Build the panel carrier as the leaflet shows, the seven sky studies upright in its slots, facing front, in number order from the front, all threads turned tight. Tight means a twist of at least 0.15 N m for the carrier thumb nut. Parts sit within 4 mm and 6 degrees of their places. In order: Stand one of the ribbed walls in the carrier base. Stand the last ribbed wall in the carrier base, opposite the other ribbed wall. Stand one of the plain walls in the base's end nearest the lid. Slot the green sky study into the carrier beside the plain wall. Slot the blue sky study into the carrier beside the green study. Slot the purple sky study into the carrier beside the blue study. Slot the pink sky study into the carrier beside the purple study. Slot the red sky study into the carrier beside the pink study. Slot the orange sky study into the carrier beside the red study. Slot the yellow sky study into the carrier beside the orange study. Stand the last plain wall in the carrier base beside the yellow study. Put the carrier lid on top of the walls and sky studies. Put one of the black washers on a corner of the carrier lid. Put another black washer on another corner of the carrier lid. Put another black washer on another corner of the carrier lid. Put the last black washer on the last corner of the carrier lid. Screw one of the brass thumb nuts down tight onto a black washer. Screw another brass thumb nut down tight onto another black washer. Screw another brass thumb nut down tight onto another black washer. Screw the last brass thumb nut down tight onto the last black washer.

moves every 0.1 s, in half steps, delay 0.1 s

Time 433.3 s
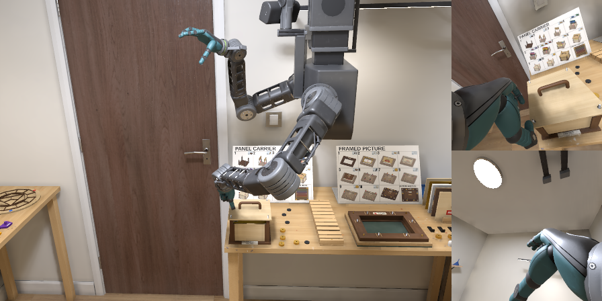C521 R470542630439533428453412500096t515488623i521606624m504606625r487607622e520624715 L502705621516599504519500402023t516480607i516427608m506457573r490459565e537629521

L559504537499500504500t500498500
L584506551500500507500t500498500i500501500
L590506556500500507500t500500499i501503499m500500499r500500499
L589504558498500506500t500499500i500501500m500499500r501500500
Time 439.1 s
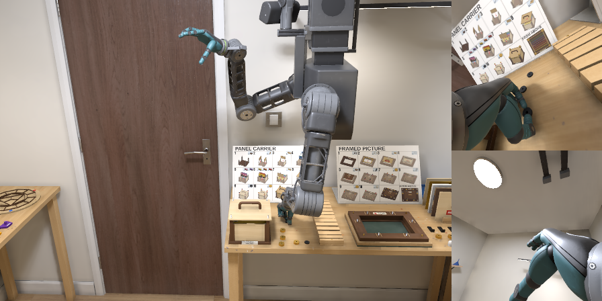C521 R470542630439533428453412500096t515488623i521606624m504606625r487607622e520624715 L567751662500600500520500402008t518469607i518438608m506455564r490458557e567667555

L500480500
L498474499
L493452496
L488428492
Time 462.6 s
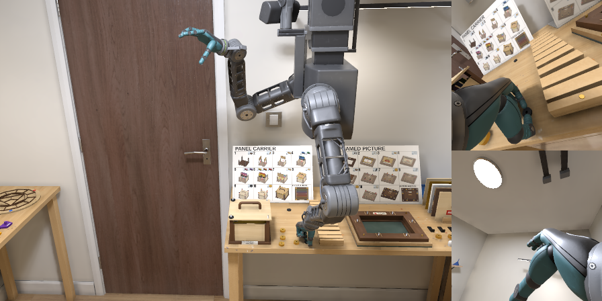C521 R470542630439533428453412500096t515488623i521606624m504606625r487607622e520623715 L582752620500600500520500402008t518469607i518438608m507456565r490458558e584650524

L500484500
L500482500
L500480500
L496476499
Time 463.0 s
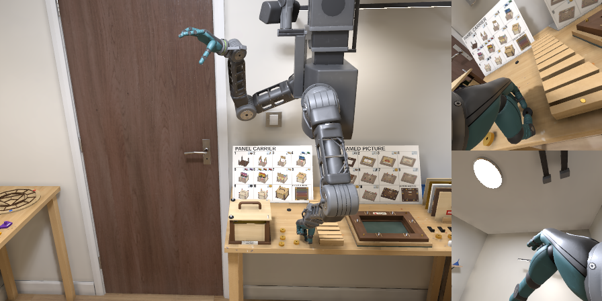C521 R470542630439533428453412500096t515488623i521606624m504606625r487607622e520623715 L582749620500600500520500402007t518469607i518439608m507456565r490457558e584649523

L478460500498500499500
L456446501
L440434500
L436426503501500498500
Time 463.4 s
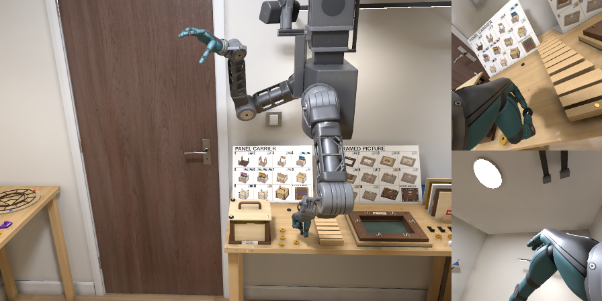C521 R470542630439533428453412500096t515488623i521606624m504606625r487607622e520623715 L576739620500600500520500402007t518469607i518439608m507456565r490457558e579646519

L432422500
L430422501499500497500
L430426501501500496500
L426432503
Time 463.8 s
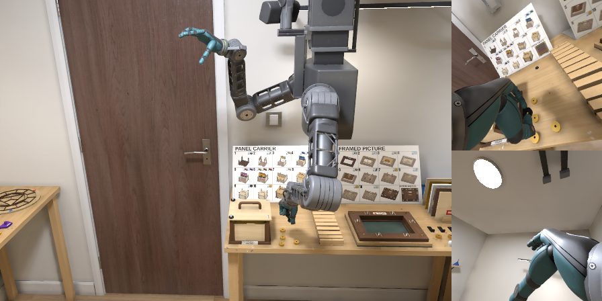C521 R470542630439533428453412500096t515488623i521606624m504606625r487607622e520624715 L561723620502600500520499402007t518469607i518439608m507456565r490457558e568639515

L415448501499500497500
L410466502499500497500
L417490502
L436508502501500498500
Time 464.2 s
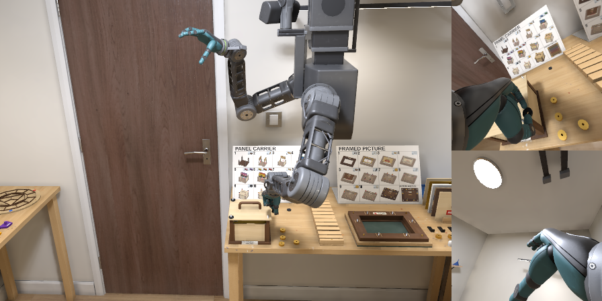C521 R470542630439533428453412500096t515488623i521606624m504606625r487607622e520624715 L543713620504600500520499402007t518469607i518439608m507456565r490457558e558633513

L464514503
L486510500
L500506500
L500504500
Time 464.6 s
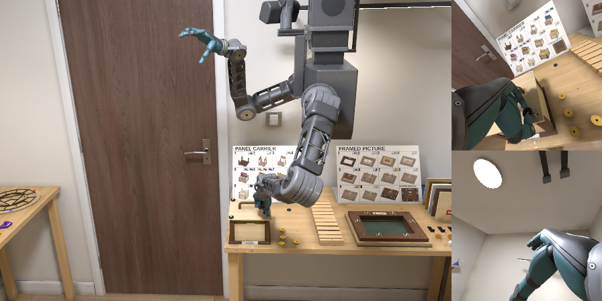C521 R470542630439533428453412500096t515488623i521606624m504606625r487607622e520623715 L537716621505600500520499402007t518469607i518439608m507456565r490457558e553633515

hold
hold
hold
L507498500
L512496496499500497500
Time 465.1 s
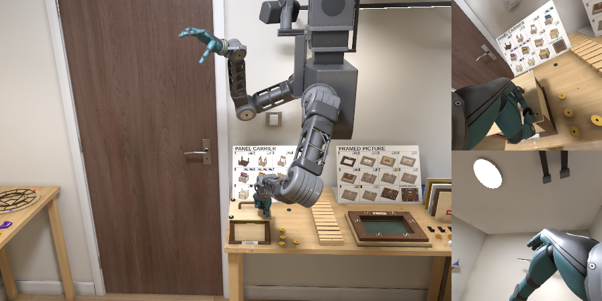C521 R470542630439533428453412500096t515488623i521606624m504606625r487607622e520623715 L537716621505600500520500402007t518469607i518439608m507456565r490457558e553633515

L512500496
L509504497
L507506500
hold
